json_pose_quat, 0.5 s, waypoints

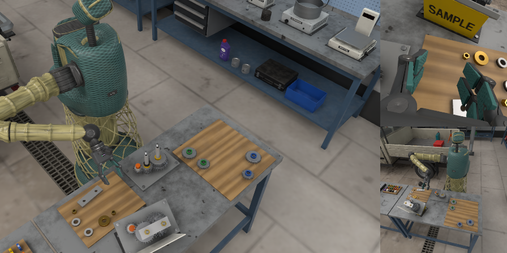R 686 -288 115, 70 0 -71, 0 -100 0, 65. Base. Camera 1598 -659 1455, -51 47 -72, 64 77 5
{"arm": {"position": [0.686, -0.288, 0.115], "rotation": [0.002, -0.925, 0.003, -0.380], "gripper": 0.065}, "base": [0.000, 0.000, 0.000]}

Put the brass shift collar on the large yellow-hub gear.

{"arm": {"position": [0.801, -0.412, 0.071], "rotation": [-0.050, -0.917, 0.120, -0.378]}}
